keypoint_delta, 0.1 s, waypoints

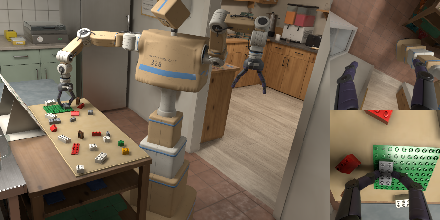R -561 792 1861, 0 100 0, -84 0 -55, 24, tips 0 -19 144, 0 22 145. L 444 448 1432, 0 100 0, -93 0 36, 126, tips 0 75 146, 0 -74 147. Base. Camera 831, 3 38 92, 100 -9 0

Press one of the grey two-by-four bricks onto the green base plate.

R498500499492500495516501510t500501500i500499501 L499500500501500500501499500 B500500501
